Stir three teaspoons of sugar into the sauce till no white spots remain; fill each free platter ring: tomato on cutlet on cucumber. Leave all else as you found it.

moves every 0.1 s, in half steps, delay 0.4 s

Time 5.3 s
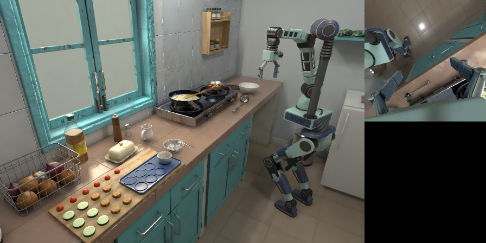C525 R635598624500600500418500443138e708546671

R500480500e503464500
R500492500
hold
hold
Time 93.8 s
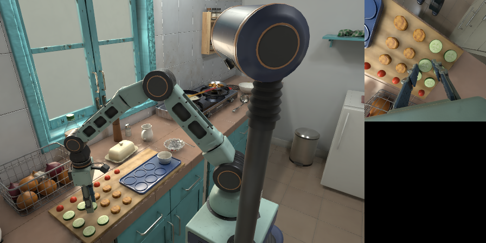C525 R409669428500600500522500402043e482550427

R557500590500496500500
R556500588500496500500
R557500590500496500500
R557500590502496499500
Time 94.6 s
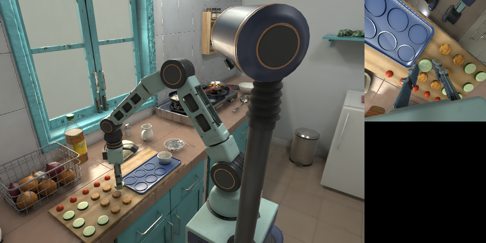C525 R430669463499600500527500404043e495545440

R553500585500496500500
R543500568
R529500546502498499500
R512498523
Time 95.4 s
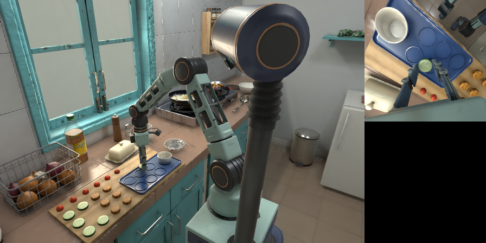C525 R450669495500600500531500405043e505546453

R510502513
R519506526
R525512534
R525514534
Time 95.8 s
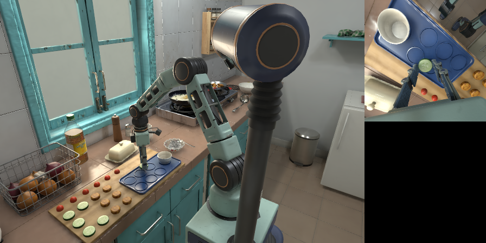C525 R450669496500600500531500405043e505546453

R516516525
R510518513
R504518505
R501514502500500500505
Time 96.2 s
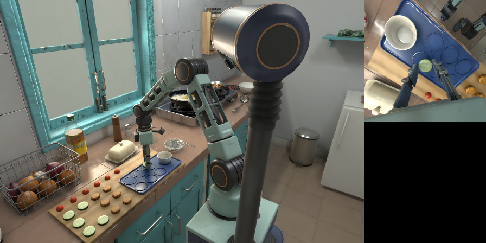C525 R454671501500600500531500405043e506547455

hold
hold
hold
hold
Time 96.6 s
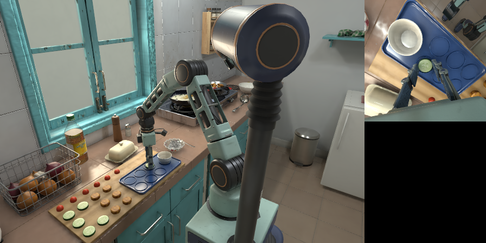C525 R456675504500600500531500405043e506549459

hold
R499482498
R498464494500500500506
R487458470
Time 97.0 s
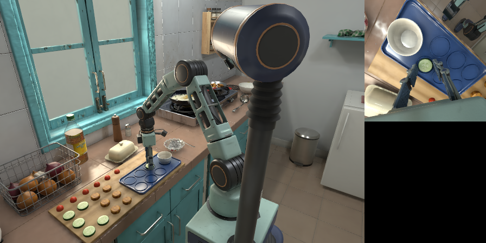C525 R456675504500600500531500405048e506549459

R476466441
R466482421
R463498410
R464506407
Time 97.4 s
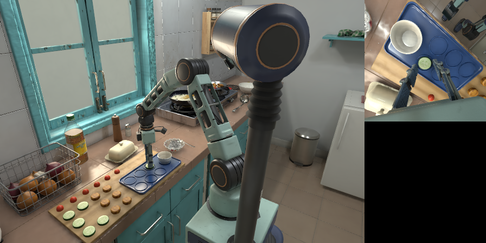C525 R456670503500600500531500405053e507547457

R464506407
R462504406
R462504406
R462504406
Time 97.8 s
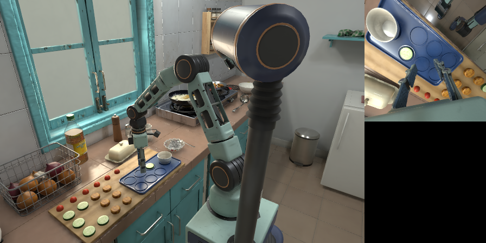C525 R449667485500600500531500405054e506543448

R462504409
R461504407
R461504407
R461504404
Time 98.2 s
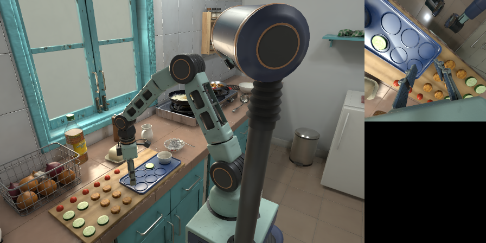C525 R441668464500600500531500405054e503541440

R464504407
R464504407
R464506412
R469504428
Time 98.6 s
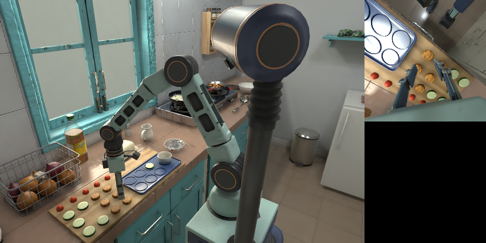C525 R432669443500600500531500405054e498541433

R480502450
R491500477
R498500494
R500500500
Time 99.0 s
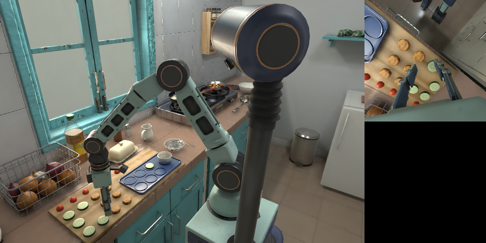C525 R425670424500600500531500405054e492543426

hold
hold
hold
R498516497
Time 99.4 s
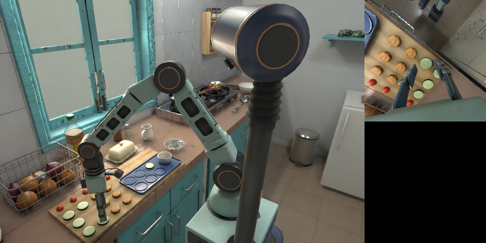C525 R423670419500600500531500405054e490544424

R496530495
R495534496
R499528498
R500516500
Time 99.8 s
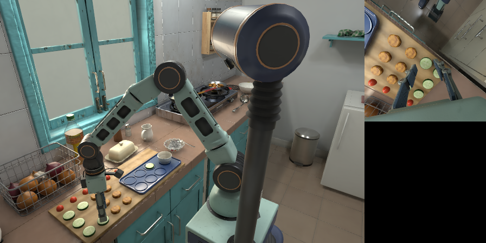C525 R423670419500600500531500405054e490544424

hold
hold
R500500500501500502489
hold
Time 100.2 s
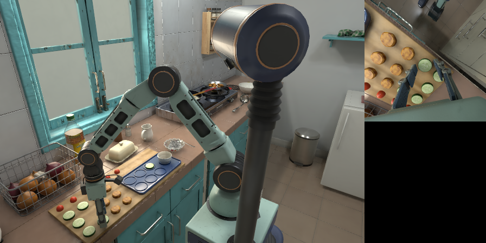C525 R422677418500600500531499405054e486547424

hold
hold
hold
hold
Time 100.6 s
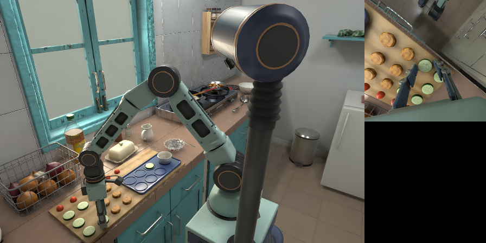C525 R422677418500600500531500405048e485547424

R500480503
R503462508
R519456528
R535464554
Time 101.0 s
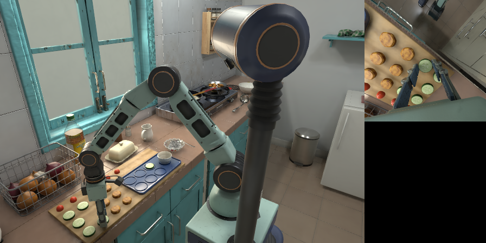C525 R422677418500600500531500405043e486547424

R548480571
R554494579
R554500582
R555502584
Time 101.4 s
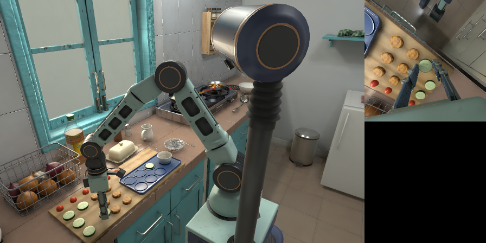C525 R425670423499600500531500405043e490543425

R555502584
R555500584
R556500585
R556500585
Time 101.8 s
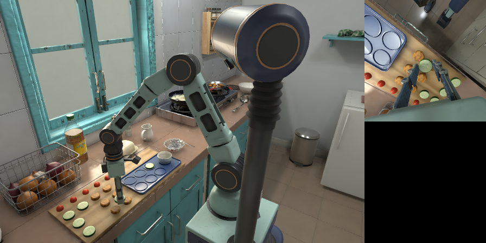C525 R436668440499600500532500405043e500539430

R554500582
R554500582
R554502582
R551502579
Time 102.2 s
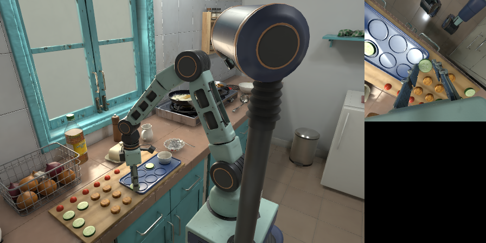C525 R448669459499600500532500405043e506538435

R541500562
R529500543
R514500522
hold
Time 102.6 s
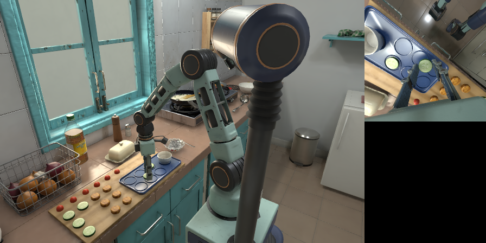C525 R461669479499600500532500405043e512538442

hold
hold
hold
R510504513
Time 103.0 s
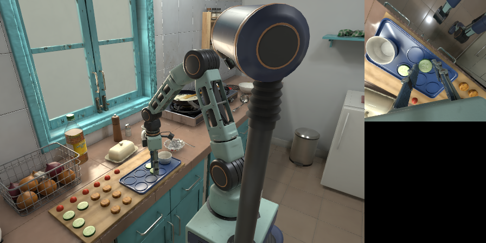C525 R465669486499600500532500405043e514538444

R519508526
R525512534
R526514535
R519518526
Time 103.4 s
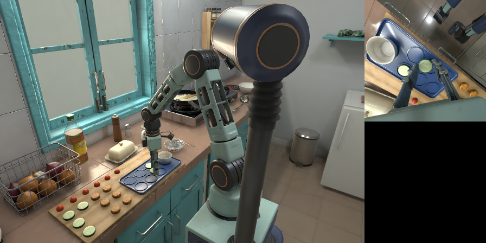C525 R465669486500600500532500405043e514538444

R510520513
R505518504
R503514500500500500505
hold
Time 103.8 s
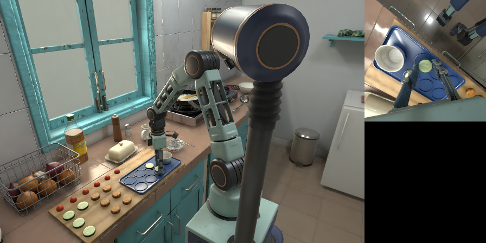C525 R470672493499600500531500405043e515540448

R500502500
hold
hold
hold
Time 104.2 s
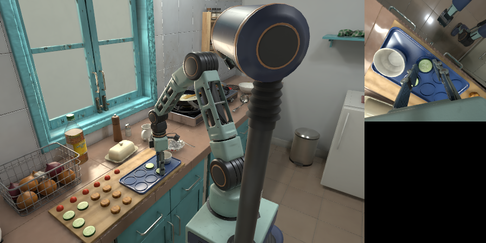C525 R471675494499600500532500405049e514541451

R500480500
R495462496500500500506
R470458480
R446468461
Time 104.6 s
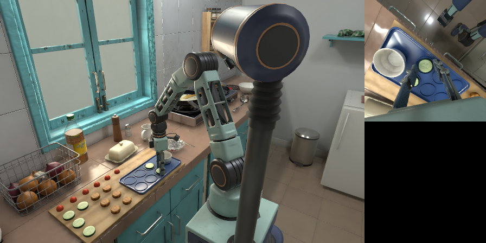C525 R471675494499600500532500405048e514541451

R426484448
R419498441
R416504438499500498500
R417504439
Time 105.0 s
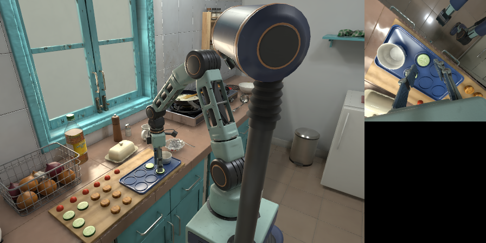C525 R467668491499600500531500405055e515539447

R417506439
R416506438
R417504439
R416504440
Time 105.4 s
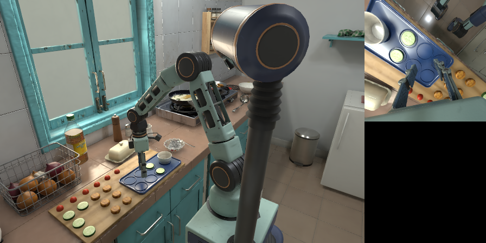C525 R450667478500600500531500405055e508540443

R417504439
R417506439
R417504439
R416504440501500502500
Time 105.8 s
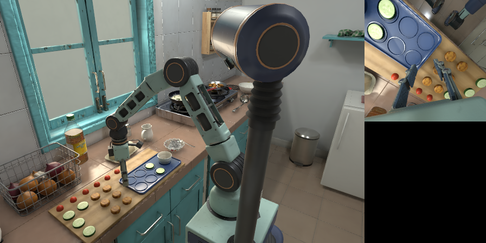C525 R431668464501600500531500405055e498544441

R416504440
R420506442
R435504453
R459502468
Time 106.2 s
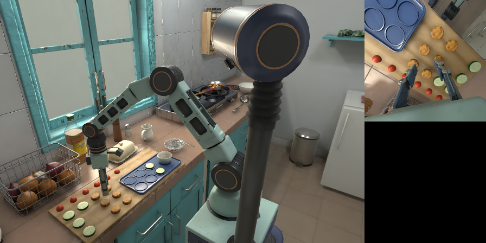C525 R413669450501600500531500405055e486550437

R479500485
R492500496
hold
hold
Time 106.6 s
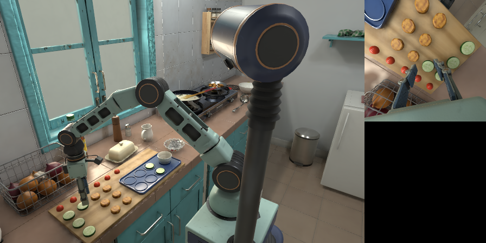C525 R398670439501600500531500405055e475558433

hold
hold
R498516497
R495530496
